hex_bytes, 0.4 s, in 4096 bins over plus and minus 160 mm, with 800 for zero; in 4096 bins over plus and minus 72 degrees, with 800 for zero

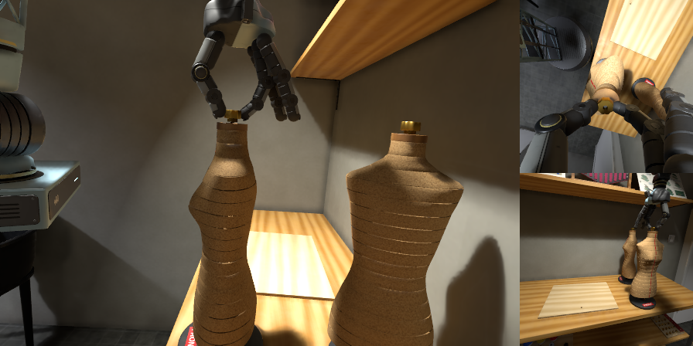R -46 -26 495, -1 100 0, 96 1 28, 22, tips 0 -26 176, 30 99 175, 0 20 178, -30 99 175. Camera 449, 1 17 98, 100 -7 0

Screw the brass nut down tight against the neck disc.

7F87FF8017FF809BFBF34800800800800800800800800800800800800
